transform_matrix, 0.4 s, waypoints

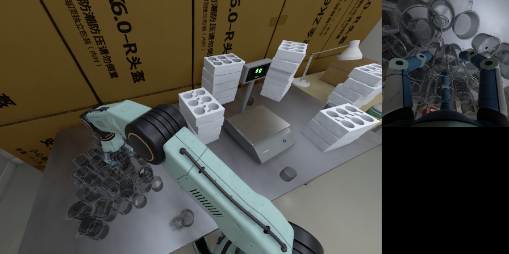R 522 356 900, -1 -1 -100, -98 -19 1, 63, tips 0 -40 147, 34 19 147, -34 20 147. Base. Head -22 47. Camera 47 180 1505, 63 -26 -73, -38 -93 0
matrix: 0.192 -0.981 -0.008 0.522 -0.981 -0.192 -0.007 0.356 0.006 0.009 -1.000 0.900; gripper: 0.063; thumb: 0.000 -0.040 0.147; index: 0.034 0.019 0.147; middle: -0.034 0.020 0.147
base: 0.000 0.000 0.000
head: -0.387 0.820

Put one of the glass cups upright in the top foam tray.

matrix: 0.192 -0.981 -0.007 0.522 -0.981 -0.192 -0.007 0.356 0.006 0.009 -1.000 0.900; gripper: 0.052; thumb: 0.000 -0.033 0.147; index: 0.029 0.016 0.147; middle: -0.030 0.017 0.147
